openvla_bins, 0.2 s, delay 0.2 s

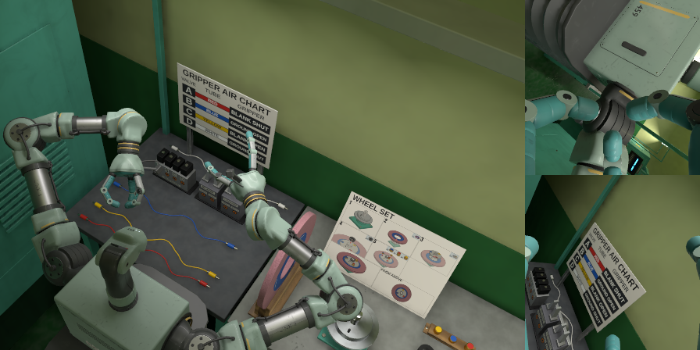R -69 -47 1394, -31 -71 64, 95 -27 16, 142, tips 0 -82 147, 71 41 147, -71 41 147. L -382 91 1406, -3 99 -12, 84 -4 -54, 29, tips 0 22 133, 20 -11 133, -19 -11 133. Base. Camera 1637, 9 -63 -77

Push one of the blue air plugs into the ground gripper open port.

128 128 128 128 128 128 255 128 128 128 128 128 128 128 128 128 126 128 135 128 130 123 51 128 128 128 128 128 128 128 128 128 128 128 128
